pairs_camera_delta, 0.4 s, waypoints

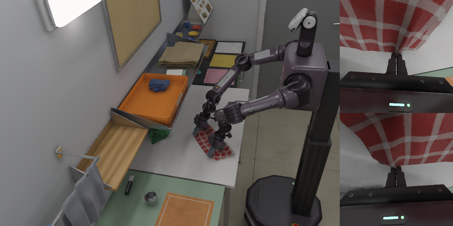R 164 137 1980, -40 82 42, 31 55 -78, 2. L 241 254 1814, -37 86 36, 45 50 -74, 2. Base. Camera 1324, -8 -80 -59

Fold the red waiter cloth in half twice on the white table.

R: position x=+10 y=-41 z=-23 rotation rx=-0.2 ry=-1.1 rz=-0.5 grip=-2 | L: position x=+12 y=-42 z=-24 rotation rx=+0.0 ry=-0.1 rz=+0.2 grip=-1 | base forward=+0 left=+0 turn_left=+0.0
